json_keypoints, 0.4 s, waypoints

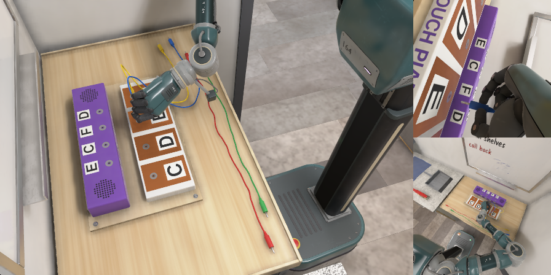R 581 -188 81, 75 -47 -46, 55 83 5, 1, tips 18 35 106, 20 56 108, 7 45 63, -10 43 56, -22 42 51. Base. Camera 618 459 824, -20 -54 -82, -94 35 -1
{"arm": {"points": [491.3, -131.9, 136.4, 575.6, -196.9, 80.1, 587.1, -179.6, 81.2], "thumb": [17.7, 34.5, 106.2], "index": [19.6, 55.7, 108.1], "middle": [6.6, 45.0, 62.5], "ring": [-9.9, 43.4, 56.2], "little": [-22.3, 42.1, 51.2]}, "base": [0.0, 0.0, 0.000]}

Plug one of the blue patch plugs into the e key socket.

{"arm": {"points": [491.9, -130.8, 128.1, 576.1, -195.5, 71.4, 587.3, -178.6, 72.4], "thumb": [17.5, 38.5, 104.8], "index": [19.5, 51.7, 106.1], "middle": [6.6, 45.0, 64.0], "ring": [-9.9, 42.4, 57.3], "little": [-21.3, 41.1, 52.2]}}
